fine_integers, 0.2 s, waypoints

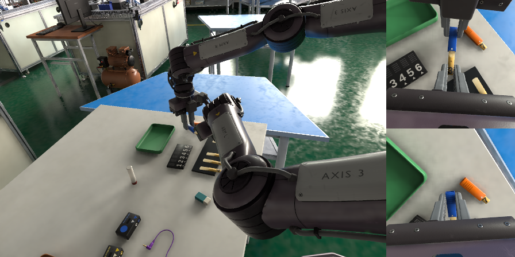R 669 -205 26, 0 0 -100, -50 -87 0, 17. L 592 -162 28, 56 -30 -77, -49 -87 -1, 10. Camera 287 433 559, 40 -70 -60, -90 -43 -9
66875,-20499,2561,-30339,8118,30,1658,59210,-16204,2756,27206,-7128,9826,1046

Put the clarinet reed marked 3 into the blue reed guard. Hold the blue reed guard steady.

66869,-20511,2556,-30336,8115,33,1118,60253,-16774,2742,27203,-7118,9865,778
